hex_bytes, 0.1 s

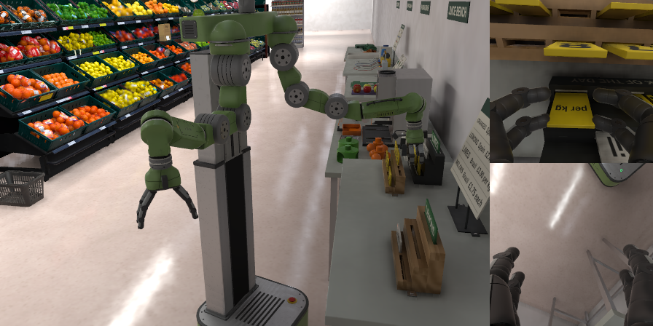R -237 535 1071, 0 100 0, 95 0 31, 126, tips 18 -74 147, 18 74 147, -18 74 147, -18 -74 147. L 693 653 1727, 10 99 -2, 23 0 97, 46, tips 18 31 131, 18 -31 131, -18 -33 131, -18 33 131. Base. Camera 1601, -2 34 94, 100 4 0

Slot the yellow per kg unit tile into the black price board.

800800800800800800000800800800800800800800800800800800800810807847800800800A0D80080080080080080080080D8008007E87F1800800800
